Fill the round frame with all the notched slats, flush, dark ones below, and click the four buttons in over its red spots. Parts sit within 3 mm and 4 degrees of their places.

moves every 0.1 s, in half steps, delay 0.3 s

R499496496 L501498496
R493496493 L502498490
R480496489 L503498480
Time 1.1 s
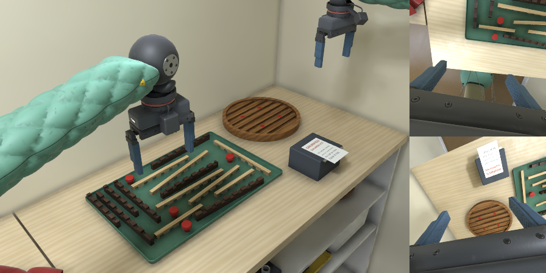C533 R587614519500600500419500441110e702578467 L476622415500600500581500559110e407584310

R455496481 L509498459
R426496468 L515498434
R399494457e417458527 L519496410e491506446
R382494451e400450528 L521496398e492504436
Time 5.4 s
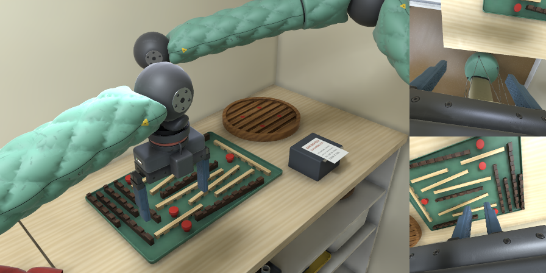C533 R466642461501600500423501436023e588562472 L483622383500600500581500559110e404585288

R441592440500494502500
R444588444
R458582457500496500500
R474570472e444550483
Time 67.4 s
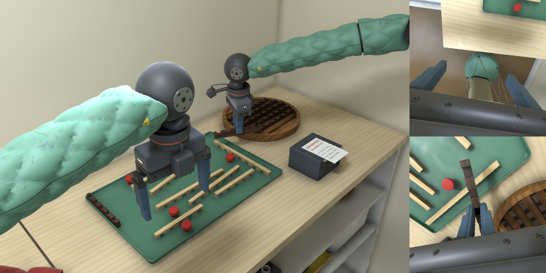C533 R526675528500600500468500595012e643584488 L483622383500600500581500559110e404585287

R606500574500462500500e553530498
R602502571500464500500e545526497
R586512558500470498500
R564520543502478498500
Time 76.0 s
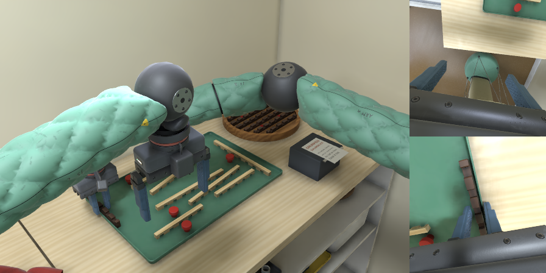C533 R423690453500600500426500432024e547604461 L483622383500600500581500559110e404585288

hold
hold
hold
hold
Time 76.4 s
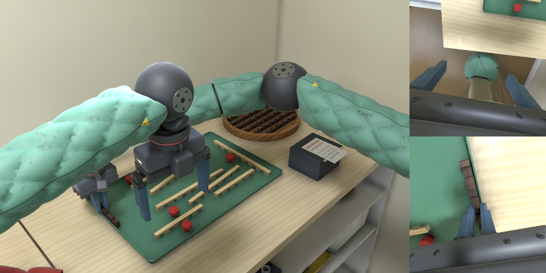C533 R423690453500600500426500432012e547604461 L483622383500600500581500559110e404585288

R506496501
R508496501
hold
R504496501
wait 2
R502488498
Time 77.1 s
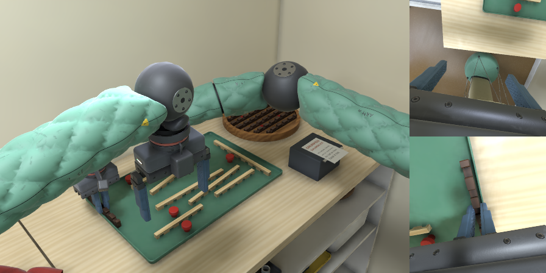C533 R423690453500600500426500432012e547604461 L483622383500600500581500559110e404585288

R502476498
R507452505500502500500
R514430514500504500500
R534426540500512500500
R560448570500524500500e544480529
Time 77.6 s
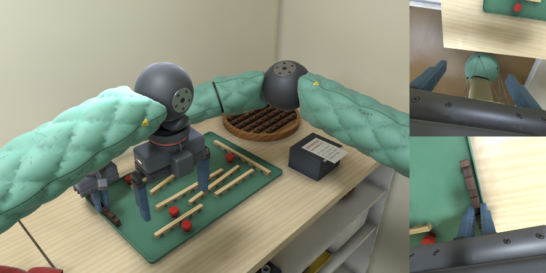C533 R423688453500600500426500432012e547603461 L483622383500600500581500559110e404585288

R579470598500532500500e560486540
R584486605500534500500e562496540
R583496602500534500500e559506538
R583494602500534500500
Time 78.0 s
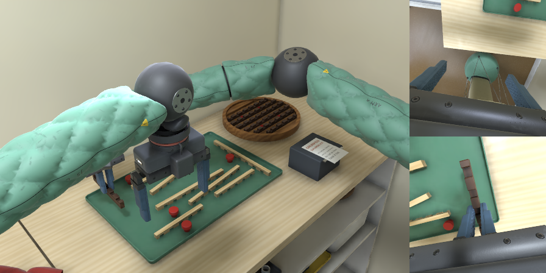C533 R431675464500600500419500442012e559594468 L483622383500600500581500559110e404585288

R583496601500534500500
R586496605500536500500
R583496602500534500500e550512526
R584496605500534498500e547510522
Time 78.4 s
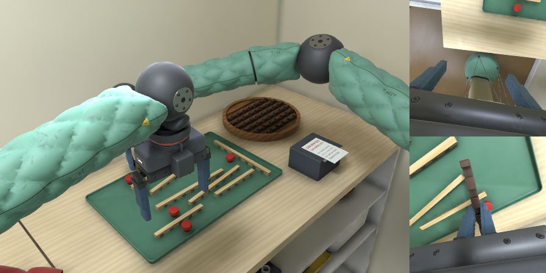C533 R446675482500600500409500460012e571593475 L483622383500600500581500559110e404585288

R583496602500534500500e545510519
R585498603500534500500
R583498602500534500500
R584496605500536500500
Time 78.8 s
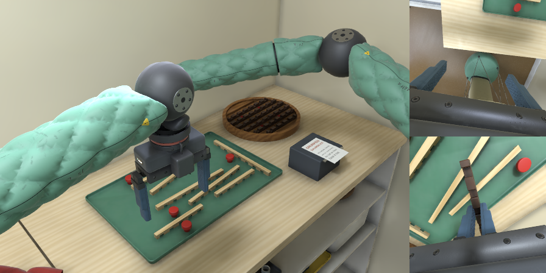C533 R463674504500600500401500483012e586593482 L483622383500600500581500559110e404585287

R586498605502536500500
R586496605502534500500e524518512
R585498603500534500500e521518507
R584496605500534500500
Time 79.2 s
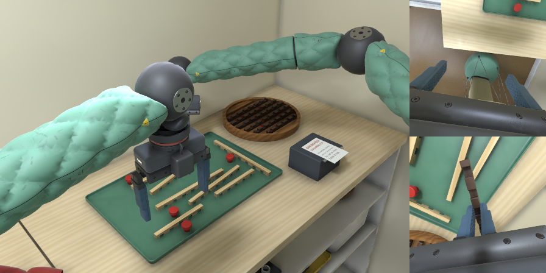C533 R479675525500600499400500508012e598594486 L483622383500600500581500559110e404585287

R584496605500536500500
R582496604502534500500
R583496602502534500500
R585496603502534498500
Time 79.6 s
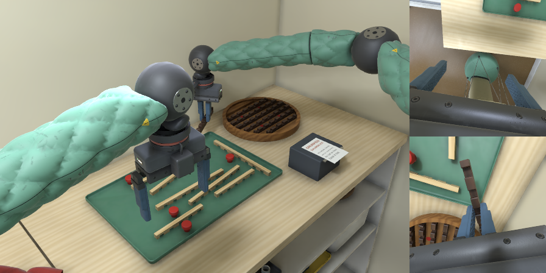C533 R496675547500600499405500532012e608595488 L483622383500600500581500559110e404585287

R583498601500534498500e470536499
R583500601500534500500e460538498
R573508587502530500500
R558516570502524500500
